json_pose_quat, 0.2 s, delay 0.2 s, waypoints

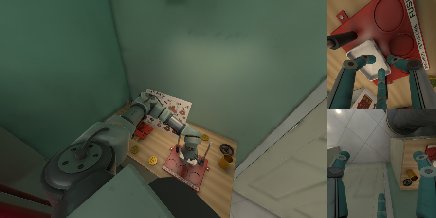R 400 -289 338, 0 0 -100, 37 93 0, 142, tips 0 -82 147, 71 41 147, -71 41 147. L 428 178 65, 5 0 -100, -97 -22 -5, 29, tips 0 22 147, 19 -11 147, -20 -11 147. Base. Head 44 39. Camera 88 58 742, 56 53 -64, 69 -72 0
{"right": {"position": [0.400, -0.289, 0.338], "rotation": [0.001, -0.189, -0.982, 0.001], "gripper": 0.142, "thumb": [0.000, -0.082, 0.147], "index": [0.071, 0.041, 0.147], "middle": [-0.071, 0.041, 0.147]}, "left": {"position": [0.428, 0.178, 0.065], "rotation": [0.016, -0.780, 0.625, -0.019], "gripper": 0.029, "thumb": [0.000, 0.022, 0.147], "index": [0.019, -0.011, 0.147], "middle": [-0.020, -0.011, 0.147]}, "base": [0.000, 0.000, 0.000], "head": [0.761, 0.687]}

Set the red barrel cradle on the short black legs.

{"right": {"rotation": [0.002, -0.187, -0.982, 0.000]}, "left": {"position": [0.428, 0.179, 0.071], "rotation": [0.016, -0.781, 0.624, -0.018], "gripper": 0.028, "index": [0.019, -0.012, 0.146]}}
